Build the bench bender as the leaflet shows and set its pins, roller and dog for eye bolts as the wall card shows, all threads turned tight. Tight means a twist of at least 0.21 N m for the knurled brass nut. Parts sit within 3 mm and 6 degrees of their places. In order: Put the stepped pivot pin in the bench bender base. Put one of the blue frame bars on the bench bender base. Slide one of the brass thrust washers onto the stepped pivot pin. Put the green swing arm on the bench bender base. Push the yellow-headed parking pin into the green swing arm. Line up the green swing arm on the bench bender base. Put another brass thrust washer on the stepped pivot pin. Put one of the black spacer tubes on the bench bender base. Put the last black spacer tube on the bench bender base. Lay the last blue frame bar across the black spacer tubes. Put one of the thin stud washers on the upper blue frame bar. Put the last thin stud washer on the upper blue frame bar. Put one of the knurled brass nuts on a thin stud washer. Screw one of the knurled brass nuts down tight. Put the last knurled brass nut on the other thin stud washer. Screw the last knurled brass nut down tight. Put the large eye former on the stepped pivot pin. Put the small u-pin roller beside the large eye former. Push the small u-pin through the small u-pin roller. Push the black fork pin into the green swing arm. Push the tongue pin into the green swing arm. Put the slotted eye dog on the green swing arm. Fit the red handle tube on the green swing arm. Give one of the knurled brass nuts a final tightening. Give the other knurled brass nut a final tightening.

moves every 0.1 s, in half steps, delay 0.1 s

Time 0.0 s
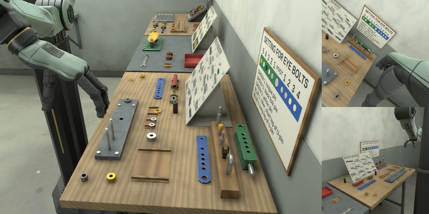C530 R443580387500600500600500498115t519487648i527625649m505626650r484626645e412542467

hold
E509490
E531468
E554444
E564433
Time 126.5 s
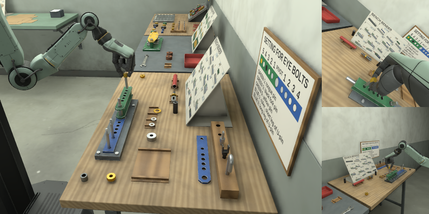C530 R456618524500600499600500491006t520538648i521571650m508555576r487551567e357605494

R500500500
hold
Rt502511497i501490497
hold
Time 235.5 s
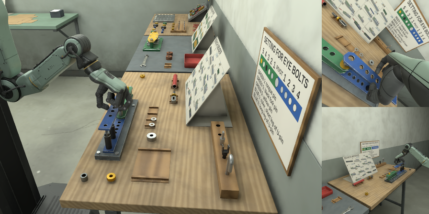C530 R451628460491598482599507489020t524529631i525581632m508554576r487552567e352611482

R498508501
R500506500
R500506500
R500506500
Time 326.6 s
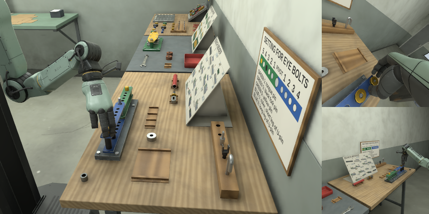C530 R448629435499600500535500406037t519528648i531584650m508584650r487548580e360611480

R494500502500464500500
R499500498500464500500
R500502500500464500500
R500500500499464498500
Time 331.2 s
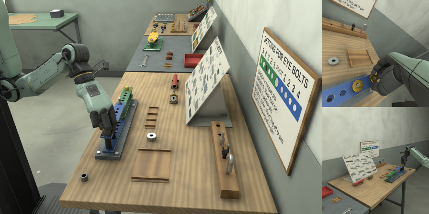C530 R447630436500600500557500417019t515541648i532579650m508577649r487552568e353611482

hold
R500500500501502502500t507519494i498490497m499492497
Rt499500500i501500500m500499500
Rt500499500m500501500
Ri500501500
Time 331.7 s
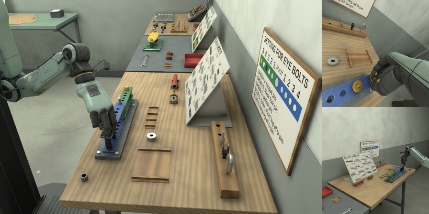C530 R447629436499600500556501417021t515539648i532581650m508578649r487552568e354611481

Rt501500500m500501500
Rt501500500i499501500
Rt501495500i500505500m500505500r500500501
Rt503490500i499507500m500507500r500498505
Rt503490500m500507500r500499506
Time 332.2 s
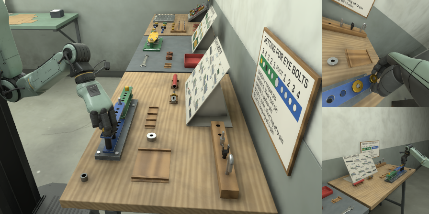C530 R447630436499600500556501417032t516534648i532586650m508583649r487552569e354611481

Rt503495500i499501500m500502500r500499506
Ri500498500m500498500r500499506
Ri500497500r500498505
Ri500497500r500498504
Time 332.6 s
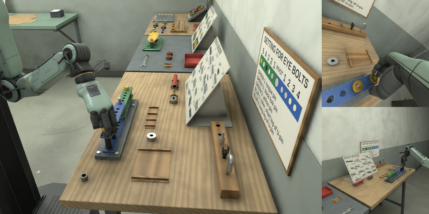C530 R447630436499600500556501417038t519528648i531587650m508585649r487550576e354611481

Ri500497500
hold
R500484500t501495500i500504500m500505500r500500501
R500460500t501494500i500506500m500506500
R515452508
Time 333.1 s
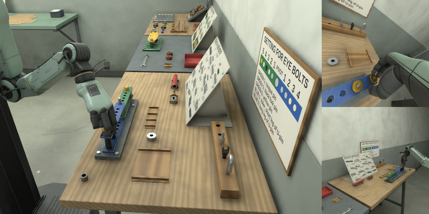C530 R447628436499600500556501417038t519528648i531584650m508585649r487548579e355611481

R541464523
R567488538
R582514547502498499500
R590528551t500500501
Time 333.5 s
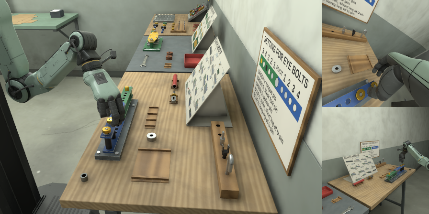C530 R458621442499600500556501417048t520523648i531590650m508590649r487548580e368610479

R590530553500498500500
R585538549
R575552543
R552562532501498497500
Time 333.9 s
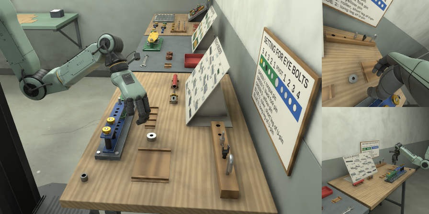C530 R475628452498600500557501418048t520523649i531590650m508590649r487548580e378608480

R523566514
R503560503
R496542499
R497524499
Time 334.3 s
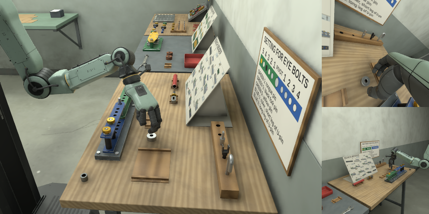C530 R482643456498600501558501418048t520523649i531590650m508590649r487548580e378608481

hold
hold
hold
hold
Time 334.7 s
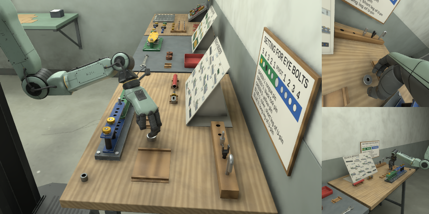C530 R482645456499600501558501418048t520523649i531590650m508590649r487548580e378608481

hold
hold
R509514501
R516526503499500498500
R514530504
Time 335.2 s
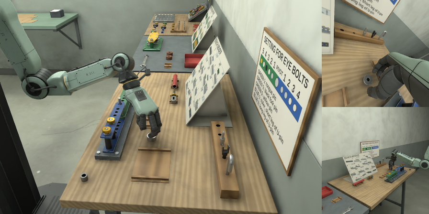C530 R483647456499600501558501418048t520523649i531590650m508590649r487548580e379608481

R509528503
R504522501
R500516500
hold
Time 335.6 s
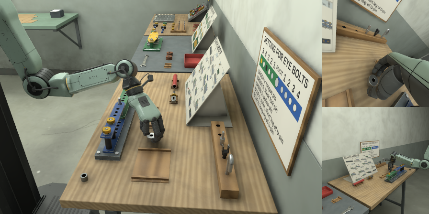C530 R485652457500600500558500418048t520523649i531590650m508590649r487548580e379608481

R500502500
hold
Rt500504500i500497500m500497500
Rt500506500i500495500m500496500
Ri500495500m500496500
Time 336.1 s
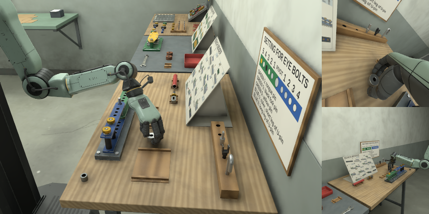C530 R485653457500600500558500418044t520525649i531588650m508588649r487548580e378608481

Rt500505500i500495500m500496500
Rt500505500i500495500m500496500
Rt500505500i500495500m500496500
Rt500500499i500499500m500496500
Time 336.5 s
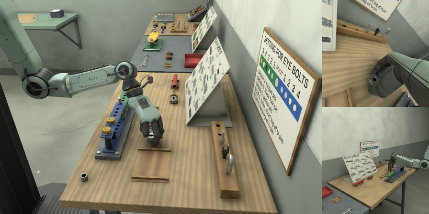C530 R485653457500600500558500418034t520530649i531582650m508583649r487548580e378608481

Rm500496500
Rt500505499i499497499m500499500
Rt500511498i499495499m500499499r500500498
Rt501515498i499494499m500498499r500500496
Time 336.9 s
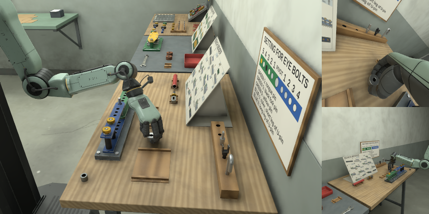C530 R485653457500600500558500418033t520529649i531582650m508580650r487548580e378608481

Rm500496499
Ri499493499r500500496
Ri499492498m500495498r500500497
Rr500500497
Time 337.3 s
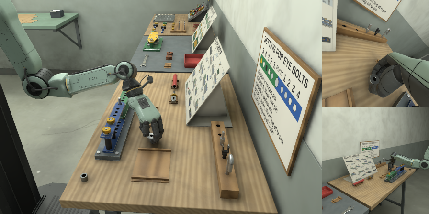C530 R485653457500600500558500418031t519532649i531582650m508582650r487548576e378608481

Rt502512497r500501497
Rr500501497
R499492503r500501497
R495478506500498500500t502513497m499495498r500501497
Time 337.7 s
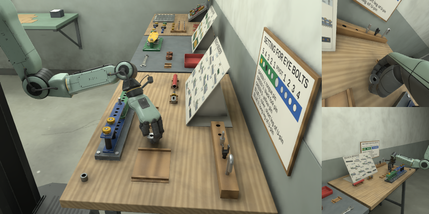C530 R485653457500600500558500418030t519532649i531582650m508581649r487549571e378608481

R483462514500490500500
R467452527500480500500
R454446540500474500500r500502498
R448440548500468500500
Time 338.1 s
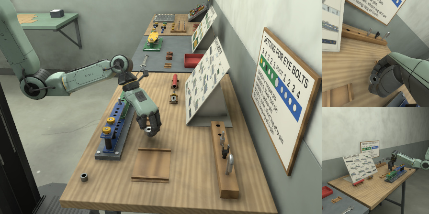C530 R481646460500600500564500423030t519532649i531582650m507581649r487550569e374609482

R446438549500466500500
R447438550501466502500
R445438551501464502500
R444438549501464502500
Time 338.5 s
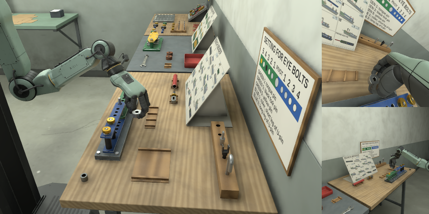C530 R468630472500600500583500444030t519532649i531582650m507581649r487552567e361611482

R444438549501466502500
R448440548501468502500
R456462539503472501500
R469496529503480501500
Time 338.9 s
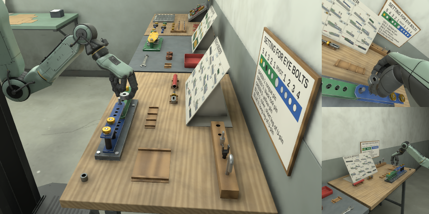C530 R457619482501600499594499465030t519532649i531582650m507581649r487552567e357611482

R481518519501488502500
R492522507
R498516501
R500506500
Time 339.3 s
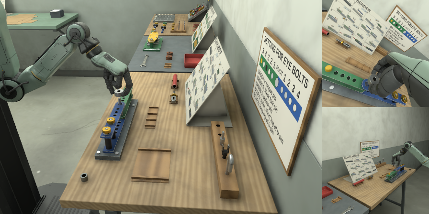C530 R452621486500600500597500474030t519532649i531582650m507581649r487552567e351611482

hold
hold
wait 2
R502504499503500501500
R502510499504500501500
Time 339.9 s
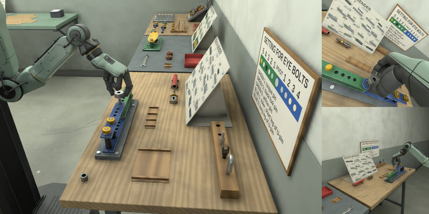C530 R452621486500600500597500474030t519532649i531582650m507581649r487552567e351611482

R500510500
R498510501
R500510500
R500508500
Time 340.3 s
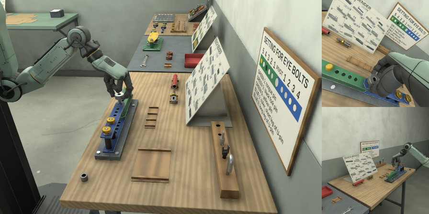C530 R452624486500600502597501474030t519532649i531582650m507581649r487552567e349611482

R500506500
R500506500
hold
hold
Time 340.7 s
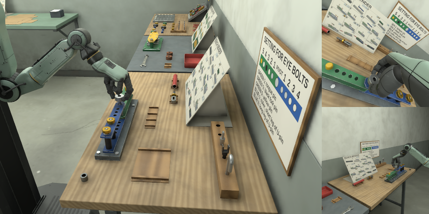C530 R452625486499600502597501474030t519532649i531582650m507581649r487552567e348611481

hold
R500512500
R500524500
R500522500
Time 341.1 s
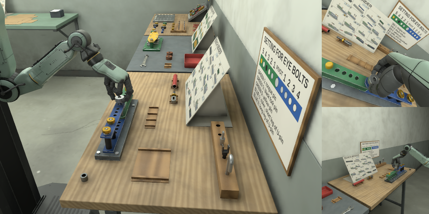C530 R452627486499600502597501474030t519532649i531582650m507581649r487552567e347611481

R500514500t501510498i499494499m501497500
R500508500t500503500i500498500m500499500
Rt500499500i500501500m500500499
Rm500501500
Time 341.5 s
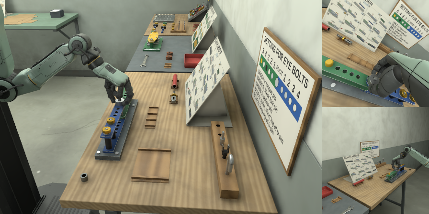C530 R452630486500600502597501474033t519530649i531583650m508581649r487552567e346611481

Rt500499500i500501500m500501500
Ri500501500m500501500
Rt500497500i500503500m500503500
Rt501492499i500506500m500507500r500498504
Rt501494500i500505500r500497507
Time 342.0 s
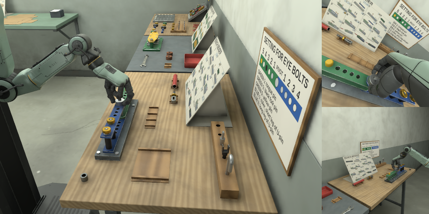C530 R452630486500600502597501474037t519528649i531585650m508584649r487552567e345611481

Rr500497509
Rm500500501r500498507
Rr500499505
Rr500500503
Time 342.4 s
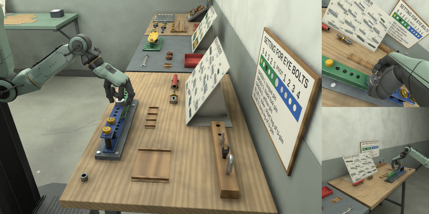C530 R452630486500600502597501474047t520523649i531589650m508589649r487548576e345611481

Rr500500502
hold
R500496500m500501500r500500501
R500476500
R498456494t500503500i500497500m500498500
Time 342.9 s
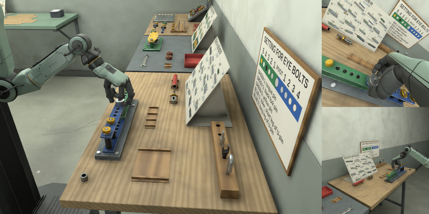C530 R452629486500600502597501474047t520523649i531589650m508589650r487548579e347611481

R484458469t500507500i500494500m500494500
R467468443i500494500
R458480427t500503499i500498499m500499499
R454490420t500501500i500498500m500499500
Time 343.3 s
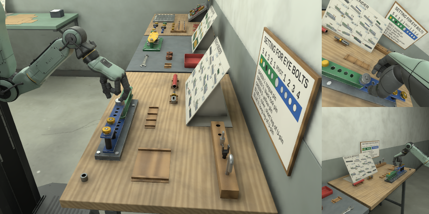C530 R447621478500600502597501474035t520529649i531583650m508583650r487548580e345611482

R454494420m500499500
R459494425498500501500
R462496426
R464500425
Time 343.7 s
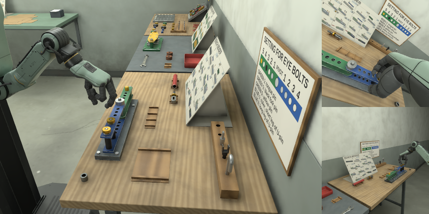C530 R439619462500600502597500475034t520529649i531582650m508583650r487548580e341611486

R468504424
R478516419
R491530411496500501500
R499538406
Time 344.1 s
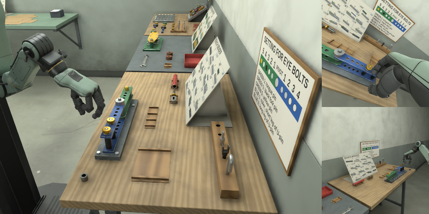C530 R432621445500600502597500475034t520530649i531582650m508583650r487548580e343611489

R504542406
R506544406
R504544408
R503542411
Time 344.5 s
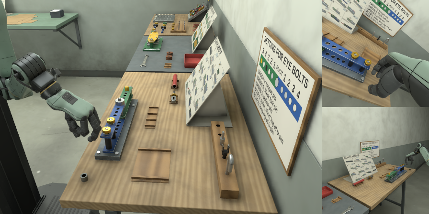C530 R432630424500600501597501475034t520530649i531582650m508583650r487548580e351611483

R504540415
R505536429
R503532449
R501528470
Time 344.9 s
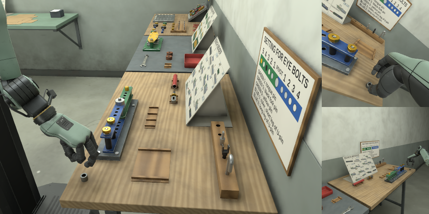C530 R432640404500600501597501475034t520530649i531582650m508583650r487548580e358611473

R499524492
R500512500
R501504502
hold
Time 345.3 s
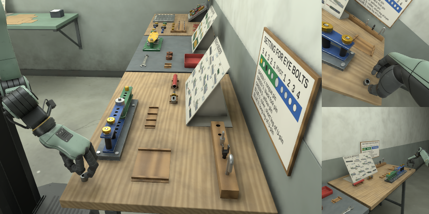C530 R432644401500600501597500475034t520530649i531582650m508583650r487548580e358611473

hold
hold
R501514508
R500528515497502499500
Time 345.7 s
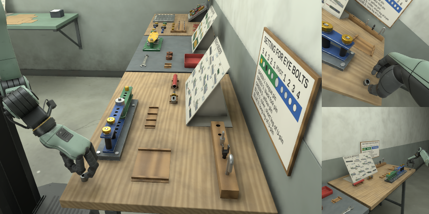C530 R433644401500600501597500475034t520530649i531582650m508583650r487548580e357611474

R500530515
R501526508
R499522504
R499518503
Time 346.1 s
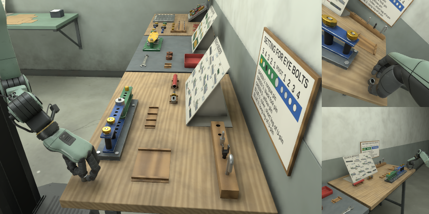C530 R433651404500600500597500474034t520530649i531582650m508583650r487548580e355611477

R500510500
hold
hold
Rt500503500i500497500m501498500
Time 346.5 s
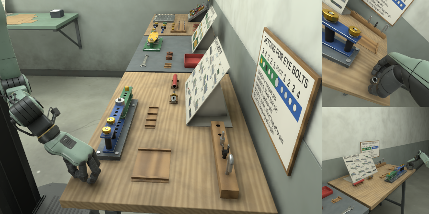C530 R433653404500600500597500474034t520530649i531582650m508583650r487548580e355611478

Rt500506500i500494500m501495500
Rt500506500i500494500m500495500
Rt500506500i500493500m500495500
Rt499506500i500493500m500495500
Rt499506500i500493500m500495500
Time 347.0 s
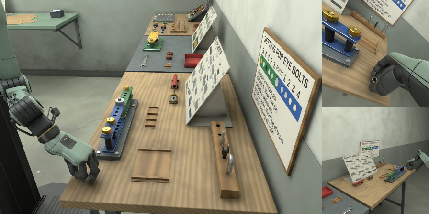C530 R433653404500600500597500474021t520536649i531575650m508577650r487548580e355611478

Rt500506500i500493500m500495500
Rt500503499i499497499m500499500
R500500500t501506498i499496498m500498499r500500499
Rt501511497i498495498m500497498r500500497
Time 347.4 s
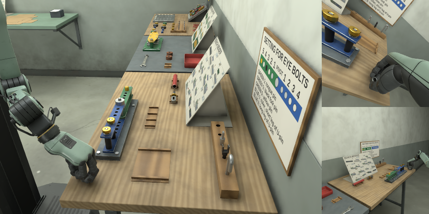C530 R433653404500600500597500474014t519538650i532570651m508573651r487548580e355611478

Rt502513496i499494498m499495498r500500496
hold
Ri499493498r500500497
Rt501510497m500495498r500500497
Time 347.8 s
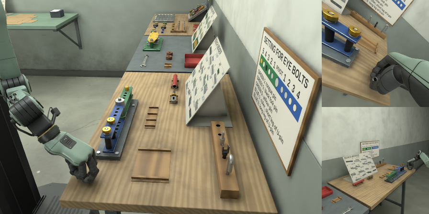C530 R433653404500600500597500474012t519541649i531570651m508574650r487548576e355611478

Rr500500497
R500496500r500501497
R500484506r500501497
R500472515
